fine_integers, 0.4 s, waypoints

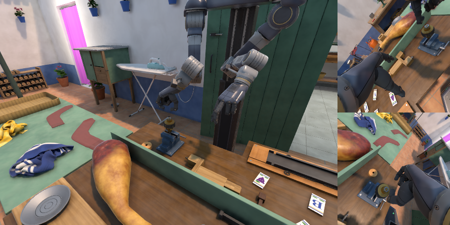R 476 -129 218, 0 0 -100, 12 -99 0, 17, tips 17 24 106, 17 69 107, 6 44 74, -10 40 66, -21 39 60. L 412 120 233, 0 0 -100, -94 34 0, 96, tips 15 12 123, 24 -105 124, 6 -106 125, -10 -40 66, -21 -39 59. Base. Camera 996 284 555, -70 -55 -46, -60 80 -4
47598,-12906,21756,31336,1910,10,1695,1660,2449,10615,1720,6938,10741,619,4350,7430,-968,4037,6641,-2144,3911,5997,41229,11968,23348,18005,-25733,32,9600,1511,1229,12299,2404,-10539,12435,595,-10618,12530,-981,-3965,6632,-2100,-3875,5941,0,0,0

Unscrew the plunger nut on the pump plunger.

46997,-12018,20207,31389,93,14,1663,1664,2441,10616,1705,6942,10722,685,4355,7454,-970,4042,6657,-2127,3902,6016,41237,11972,23377,18024,-25696,32,9600,1506,1198,12309,2359,-10554,12428,550,-10619,12530,-989,-3972,6603,-2133,-3920,5969,1,-2,1
